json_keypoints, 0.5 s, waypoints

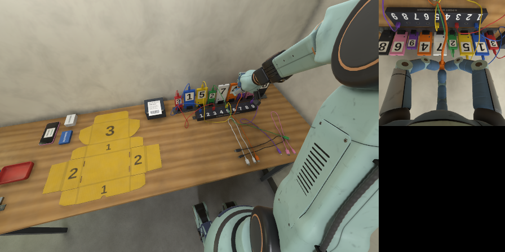R 521 -174 1046, 59 0 -81, 41 86 30, 10, tips 0 -14 133, 12 8 132, -10 6 131. Base. Camera 40 195 1509, 56 -14 -81, -24 -97 0
{"arm": {"points": [450.0, -174.1, 1143.4, 514.4, -187.1, 1041.9, 526.7, -161.1, 1050.8], "thumb": [0.0, -13.8, 132.5], "index": [11.6, 7.9, 132.4], "middle": [-9.7, 6.1, 130.5]}, "base": [0.0, 0.0, 0.000]}

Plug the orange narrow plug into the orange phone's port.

{"arm": {"points": [452.4, -176.5, 1141.9, 517.0, -188.4, 1040.5, 528.5, -164.0, 1048.8], "thumb": [0.0, -12.6, 132.0], "index": [10.2, 6.0, 131.1], "middle": [-10.1, 6.4, 130.9]}, "base": [66.6, -64.1, -0.004]}
